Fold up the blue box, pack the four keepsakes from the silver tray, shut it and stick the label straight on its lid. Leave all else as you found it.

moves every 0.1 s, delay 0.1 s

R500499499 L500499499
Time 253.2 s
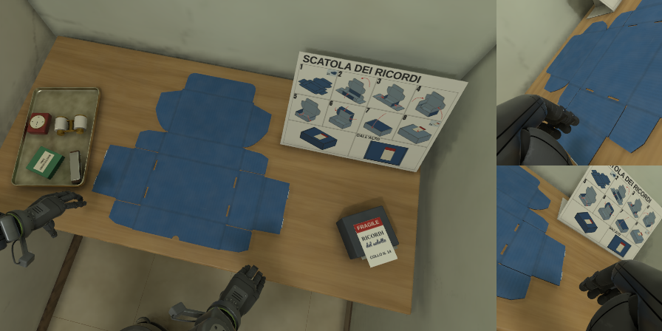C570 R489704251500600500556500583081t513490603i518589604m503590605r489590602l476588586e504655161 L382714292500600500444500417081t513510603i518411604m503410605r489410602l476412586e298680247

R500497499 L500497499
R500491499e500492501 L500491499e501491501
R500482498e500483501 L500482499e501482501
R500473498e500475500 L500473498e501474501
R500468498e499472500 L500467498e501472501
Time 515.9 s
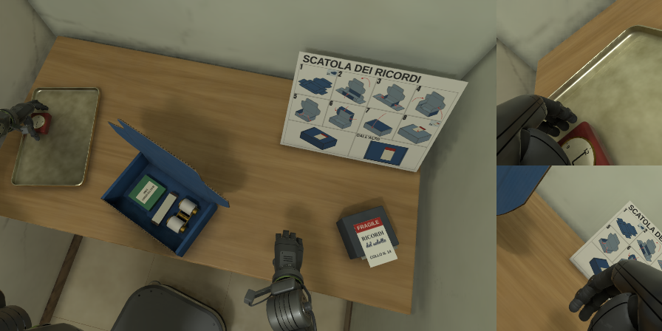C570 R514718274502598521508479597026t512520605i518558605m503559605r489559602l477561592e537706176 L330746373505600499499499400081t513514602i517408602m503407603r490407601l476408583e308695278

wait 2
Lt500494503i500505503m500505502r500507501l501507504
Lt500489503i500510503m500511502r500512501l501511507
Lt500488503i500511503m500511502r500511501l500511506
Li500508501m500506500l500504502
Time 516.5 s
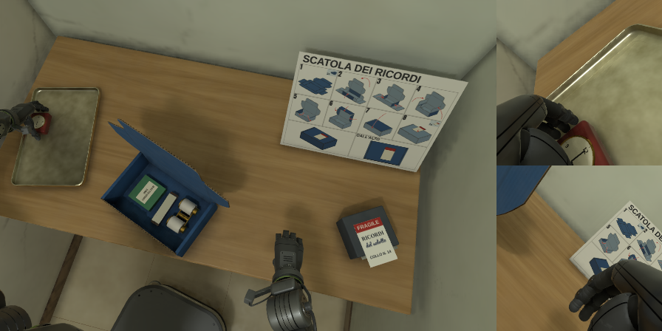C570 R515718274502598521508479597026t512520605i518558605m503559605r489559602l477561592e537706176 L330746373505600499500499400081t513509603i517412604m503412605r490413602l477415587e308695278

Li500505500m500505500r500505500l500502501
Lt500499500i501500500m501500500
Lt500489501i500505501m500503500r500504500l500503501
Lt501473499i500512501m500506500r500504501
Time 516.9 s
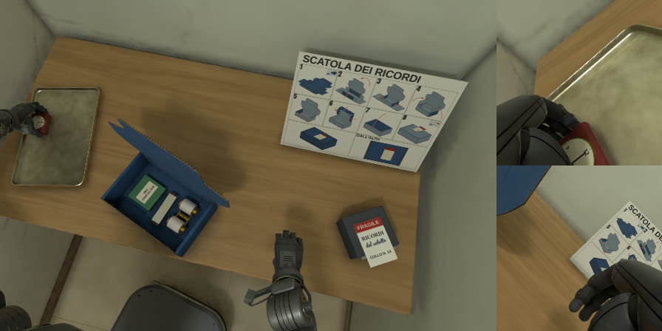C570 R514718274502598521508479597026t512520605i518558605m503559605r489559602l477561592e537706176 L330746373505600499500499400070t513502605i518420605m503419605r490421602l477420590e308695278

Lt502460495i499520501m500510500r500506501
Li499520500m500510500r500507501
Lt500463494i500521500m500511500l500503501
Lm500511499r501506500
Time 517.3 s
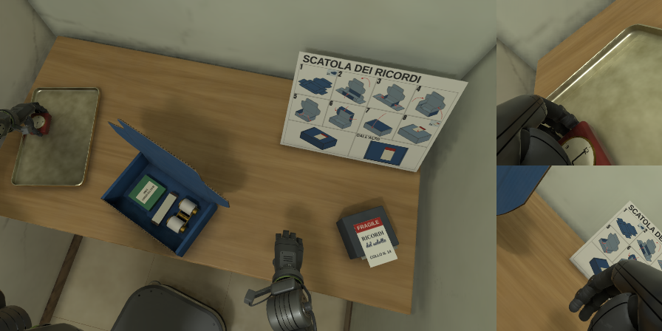C570 R515718274502598521508479597026t512520605i518558605m503559605r489559602l477561592e537706176 L330746373505600499500499400064t514498605i517421606m503421605r489421602l477421590e308695278

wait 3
Lt499465494m501510499
hold
Lt498466495i500520500l501502501
L500498499t498468496i500518500m500508500
L500496499t498471497i500516500m500507500r500505500
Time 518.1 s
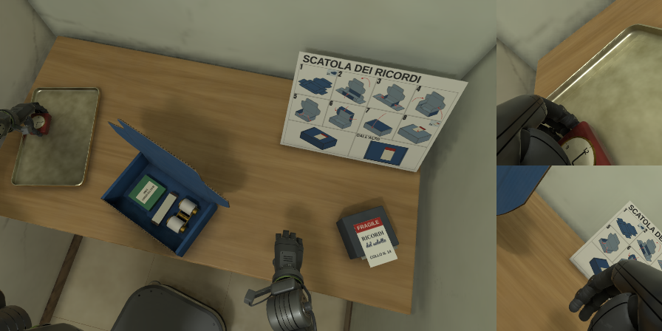C570 R514718274502598521508479597026t512520605i518558605m503559605r489559602l477561592e537706176 L330746373505600499500499400064t514498605i518421606m504421605r490421602l477422591e307695278

L500493499t498474498i499514500l500502501
L500489499t498475498i499513500e501495499
L501485498t498476499m500506500e501493501
L501483499t498477499i500512501r501504500
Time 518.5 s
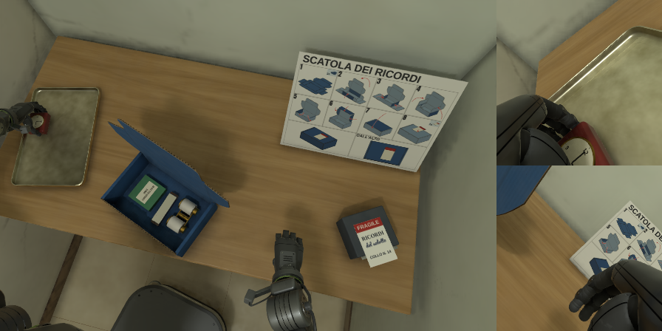C570 R514718274502598521508479597026t512520605i518558605m503559605r489559602l477561592e537706176 L330744373505600499500499400065t513499605i517422606m503421605r489421602l477422591e307695278

L501483499t498478499i500511501m500505500
L500485499i500510501
L500488499i500511501
hold
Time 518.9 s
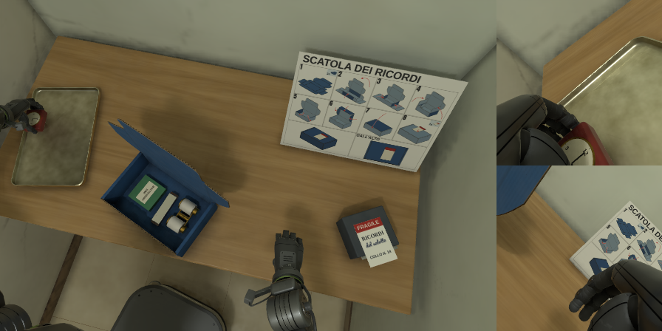C570 R514718274502598521508479597026t512520605i518558605m503559605r489559602l477561592e537706176 L330739373505600499500499400065t513499605i518422606m503421605r490421602l477422591e307693278

hold
Lt499477499
hold
Lt499476499i500512501
L506496495500501500500
L516492488500503500500
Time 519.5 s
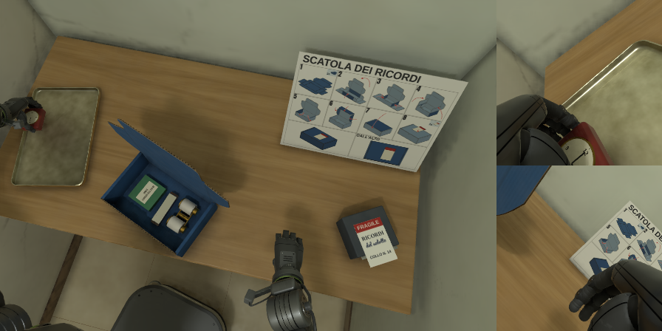C570 R514718274502598521508479597026t512520605i518558605m503559605r489559602l477561592e537706176 L330738373505600499500499400065t513499605i518422606m503421605r490421602l477422591e307693278

L527489482500505500500t500474498i500513500m501506499r500505500
L534488477500507500500t500473498
L540488473500508500500m500506500
L545488470500509500500t500474498
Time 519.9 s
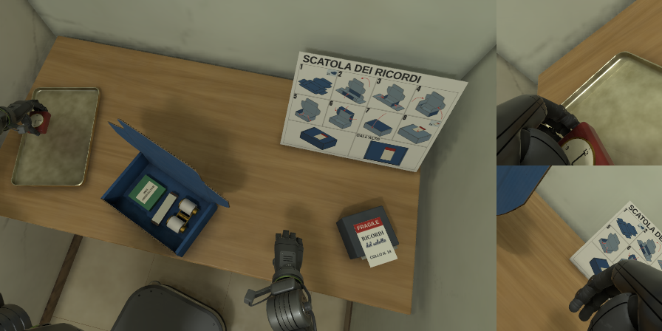C570 R514718274502598521508479597026t512520605i518558605m503559605r489559602l477561592e537706176 L337735369505600499495499400065t513499605i518422606m504421605r489421602l477422591e306693276

L549488468500509500500t500477499i500511500m500505500
L551489466500510500500t500478500r500504500
L552489466499510500500t499479500i500510501l500501500
L552489466499510500500t499481500i500509501m500504500
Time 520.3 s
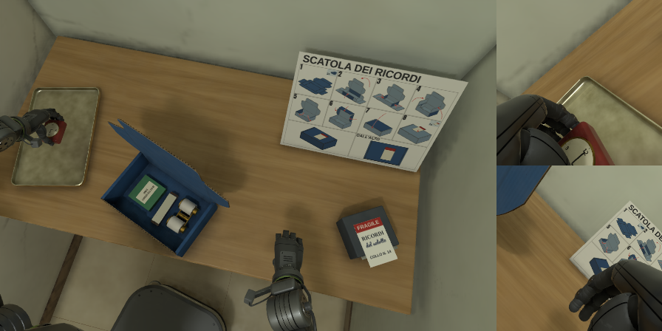C570 R515718274502598521508479597026t512520605i518558605m503559605r489559602l477561592e537706176 L354732359504600499484499401065t513499605i518422605m503421605r489421602l477422591e304693274

L552489466499510500500t499479500i500510501e507490507
L551489466499510500500t500474499i500513501m500506500r500505500e509489509
L551489466500510499500t500470498i499515501m500507500e511487510
L551490466499509499500t500469497e513486512
